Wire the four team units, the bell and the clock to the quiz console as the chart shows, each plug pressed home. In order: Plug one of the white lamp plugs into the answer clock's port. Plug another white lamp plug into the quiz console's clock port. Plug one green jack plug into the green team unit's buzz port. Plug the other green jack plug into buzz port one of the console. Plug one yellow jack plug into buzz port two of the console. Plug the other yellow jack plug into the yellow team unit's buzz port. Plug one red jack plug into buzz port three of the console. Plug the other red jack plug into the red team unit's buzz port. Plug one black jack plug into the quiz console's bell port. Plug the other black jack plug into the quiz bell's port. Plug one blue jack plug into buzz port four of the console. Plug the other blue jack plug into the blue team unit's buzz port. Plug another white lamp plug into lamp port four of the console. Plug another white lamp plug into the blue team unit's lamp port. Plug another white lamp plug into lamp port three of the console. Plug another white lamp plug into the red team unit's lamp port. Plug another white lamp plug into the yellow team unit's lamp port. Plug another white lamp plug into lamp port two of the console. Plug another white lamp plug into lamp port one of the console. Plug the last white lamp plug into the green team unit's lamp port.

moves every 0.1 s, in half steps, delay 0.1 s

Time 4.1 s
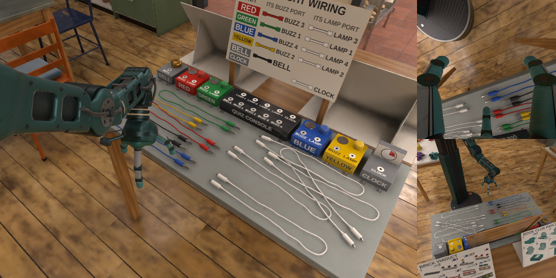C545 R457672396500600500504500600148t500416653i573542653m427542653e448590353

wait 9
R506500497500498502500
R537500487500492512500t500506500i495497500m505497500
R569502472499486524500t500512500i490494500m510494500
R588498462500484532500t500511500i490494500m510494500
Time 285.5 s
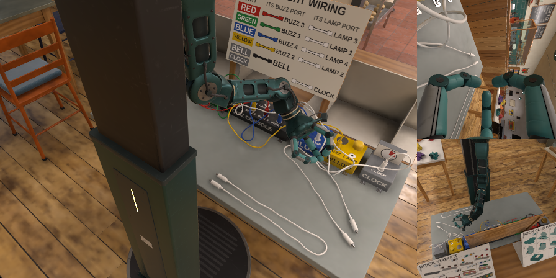C545 R585668391539531413458422453023t500480636i517510637m483510636e498612408

R532526467531524494500
R530526468529524494500
R530524468529524494500
R528524468529524494500
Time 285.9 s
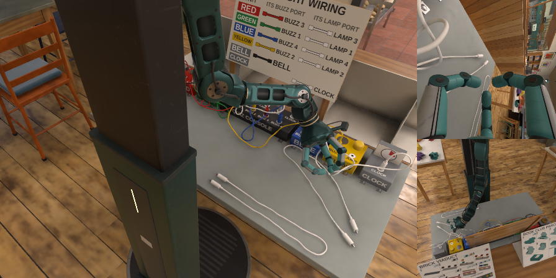C545 R592674384526548416446435446023t500480636i517510637m483510636e506612410

R526522470527522492500
R518514481518514496500
hold
hold
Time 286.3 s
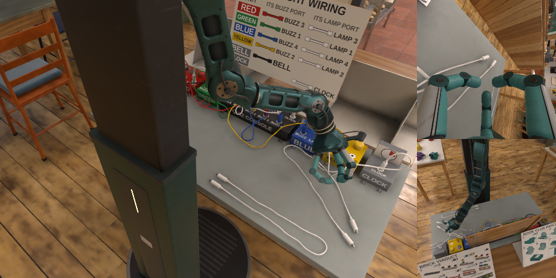C545 R596678380517560422437446445023t500480636i517510637m483510636e513611409

hold
hold
R511508488512510496500
R521518475523522493500
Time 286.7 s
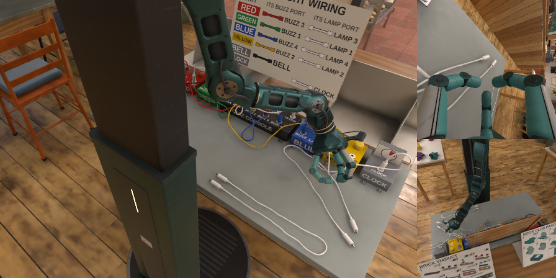C545 R596678380517561422436446444023t500480636i517510637m483510636e513611409

R528518468527526492500
R526518468529526492500
R524514468529526492500
R520512469527526492500
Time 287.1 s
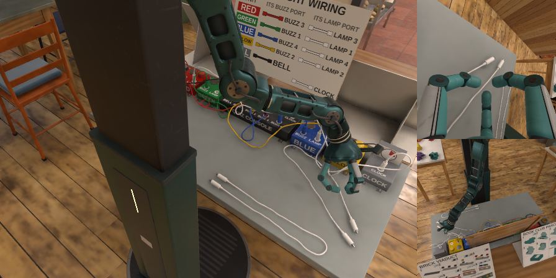C545 R601682374507575434424461448023t500480636i517510637m483510636e521609406

R517508475523520493500
R514506482517516494500
R509504489
R503502495
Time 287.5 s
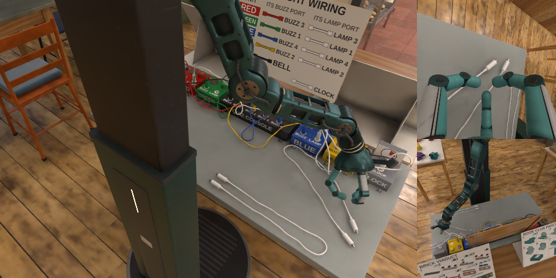C545 R604684369502583445415472455023t500480636i517510637m483510636e527606402

R498502500500500500500
hold
hold
R500500500
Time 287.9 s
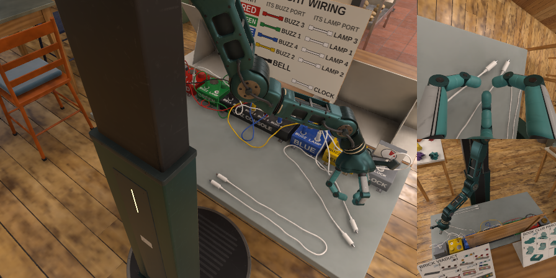C545 R604685369502583445415472455023t500480636i517510637m483510636e528606402

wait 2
R503522477
R504544455
R504546453
R504536469
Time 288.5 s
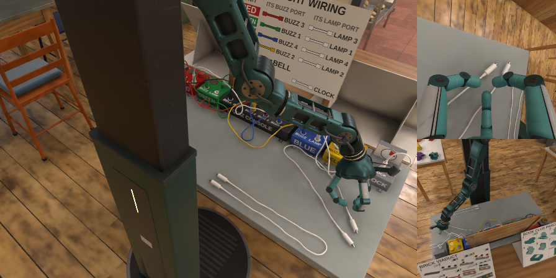C545 R605689364502583445415472455023t500480636i517510637m483510636e532604400

R502526484
R499518492
R498510498
R500506500
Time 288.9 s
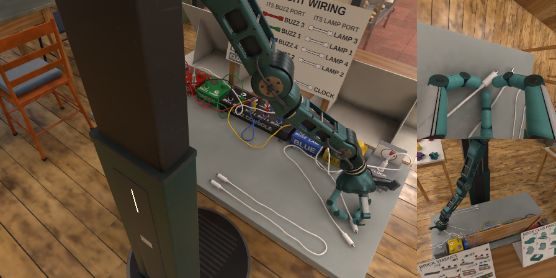C545 R605695360502583445415472455023t500480636i517510637m483510636e540599396

hold
Rm500500501
hold
Rt500499501
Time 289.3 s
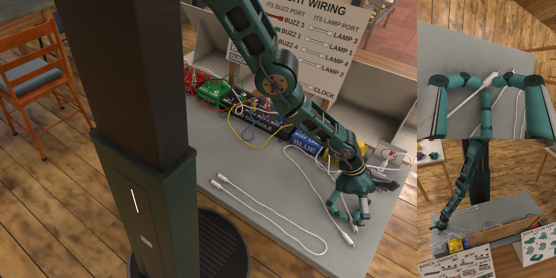C545 R605696360502584445415472455023t500481636i517510637m483510636e542598395

Rt500502501i497498500m502499501
Rt500504501i495497500m504498501
Rt500505500m504498500
Rt500505500i495497500m505497500
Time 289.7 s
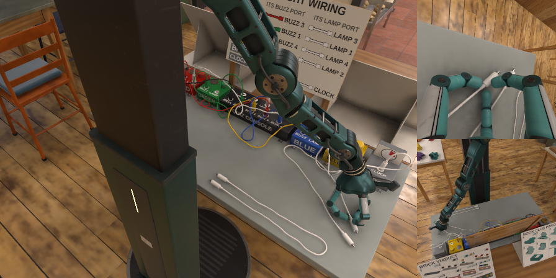C545 R605696360502584445415472455017t500483637i514508637m485509637e542598395

Rt500504500i495497500m505497500
Rt500504500i495497500
Rt500499500i500500499m505497500
Rt500501499i499499499m501499499
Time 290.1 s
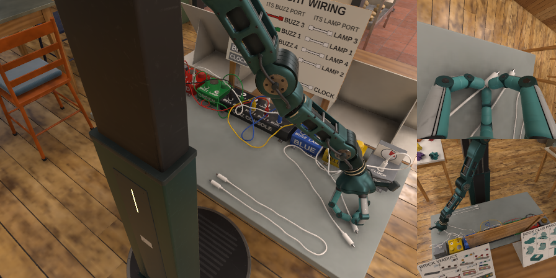C545 R605696360502583445415472455009t500487637i511506637m489506637e542598395

Rt500504497i495497497m505497496
Ri495497497
hold
hold
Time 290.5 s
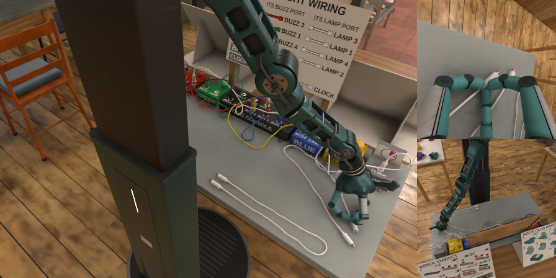C545 R605696360502583445415472455006t500487637i508505634m490506636e542598395

Ri498499500
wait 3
Ri500500501m504497497
hold
hold
R498498500
R498490500
R500476500t500504497m504496497
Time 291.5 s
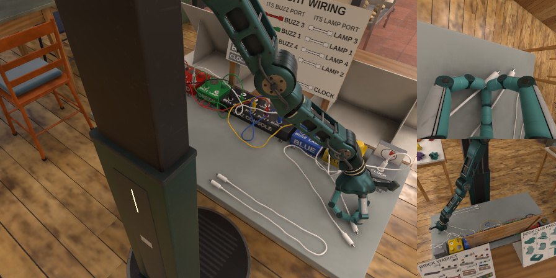C545 R605695360502583445415472455005t500488636i508505634m490506636e541598396

R500468500i498499500m505496496
R498474500t500504497i495497497m506496496
Rt500505497i494497496m507496495
Ri494496496
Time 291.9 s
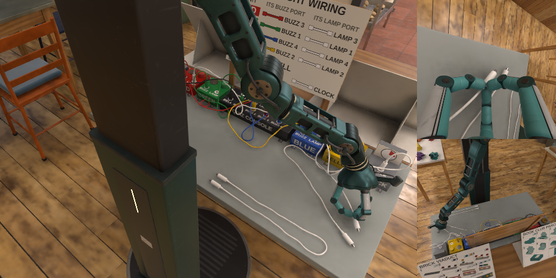C545 R605690360502584445415472455004t500488636i508504635m491505636e534603397

Rt500506497i495497497m508495494
Rt500506496i495497497m509495493
Rt500507496i494497496m510494493
Rt500508495i493496495m511494492
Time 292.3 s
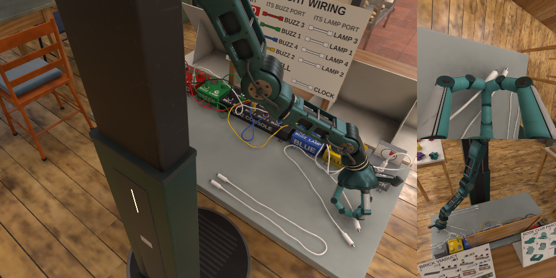C545 R605690360502583445415472455002t500489636i505503634m491505636e534603397

R501498504502502498500
R511488521513506494500t500509494i492495494m512493490
R520476542525512490500t500510493i491495493m513492489
R523468551531514488500
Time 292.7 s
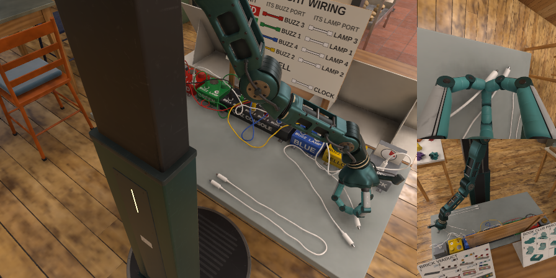C545 R607688364503588452412479457001t500489636i505503634m491505637e533604398

R522468554533516487500t500511492i490494492m515492488
R519468552535514487500
R517468550534514485500t500512492i489494491m516491487
R515470548533514487500t500512491i488493490m517490486
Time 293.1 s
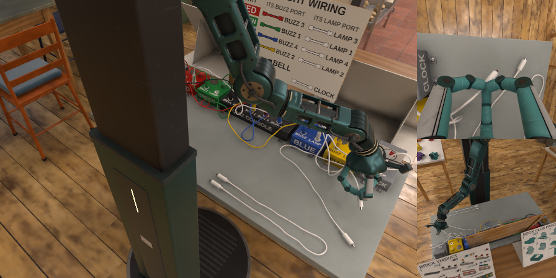C545 R611682374507596471408495462001t500490637i505503634m491505637e530605399

R513472549533514487500t500513490i487493489m517490485
R515470548535514487500t500514490m518490484
R511472549535512487500t500514489i486492487m519489483
R511472549533512487500i486492488
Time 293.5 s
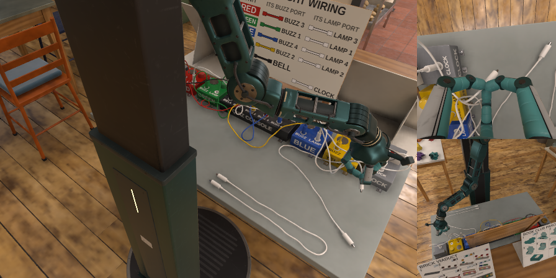C545 R614676385514599494405512473001t500490637i505503634m491505637e527606399

R509470551535512489500
R509468549535512489500
R509468549535512489500
R509468549535512489500
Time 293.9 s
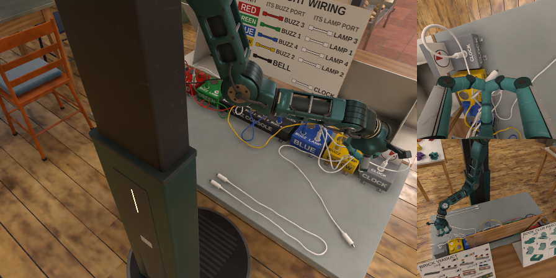C545 R616670396523596516404525486001t500490637i505503634m491505638e523608400

R509466549535512489500
R507464550535512487500
R507464548535512487500
R504472540529510492500
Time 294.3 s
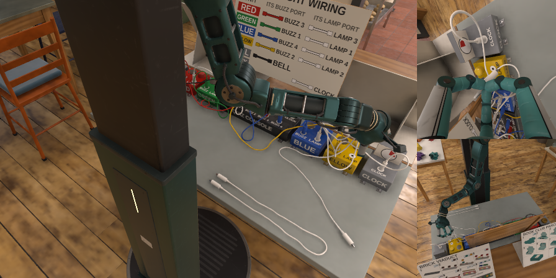C545 R618662407533587537406534501001t500490637i505503635m491505638e520609401

R504478530521506493500
R502488516512504496500
hold
R500500500
